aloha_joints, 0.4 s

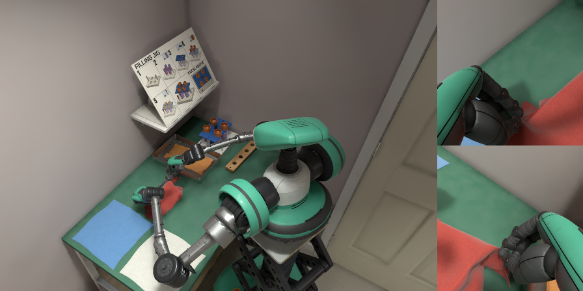R joints 82 0 -89 74 44 -56 64, 532 203 68, 0 17 -99, 91 41 7, 0, tips 16 49 120, 24 53 124, 5 53 124, -10 43 56, -22 42 51. L joints 0 66 -1 117 40 -60 47, 489 373 49, 7 -8 -99, -96 -26 -5, 0, tips 14 -33 123, 23 -44 124, 4 -43 120, -10 -43 56, -22 -42 51. Torso joints 240. Base. Camera -395 659 1273, 56 -44 -70, -61 -79 1
[-0.004, 1.144, -0.019, 2.033, 0.704, -1.044, 0.825, 0.00, 0.014, -0.033, 0.123, 0.023, -0.044, 0.124, 0.004, -0.043, 0.120, -0.010, -0.043, 0.056, -0.022, -0.042, 0.051, 1.424, 0.004, -1.555, 1.300, 0.761, -0.983, 1.110, 0.00, 0.016, 0.049, 0.120, 0.024, 0.053, 0.124, 0.005, 0.053, 0.124, -0.010, 0.043, 0.056, -0.022, 0.042, 0.051, 0.240, 0.000, 0.000, 0.000]

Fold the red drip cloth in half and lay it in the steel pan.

[-0.147, 1.173, 0.188, 2.119, 0.759, -1.064, 0.838, 0.00, 0.018, -0.057, 0.113, 0.018, -0.033, 0.118, 0.005, -0.040, 0.118, -0.011, -0.043, 0.056, -0.021, -0.041, 0.051, 1.463, 0.034, -1.536, 1.406, 0.746, -1.068, 1.140, 0.00, 0.018, 0.065, 0.111, 0.021, 0.042, 0.119, 0.005, 0.043, 0.118, -0.010, 0.043, 0.055, -0.021, 0.041, 0.051, 0.240, 0.000, 0.000, 0.000]
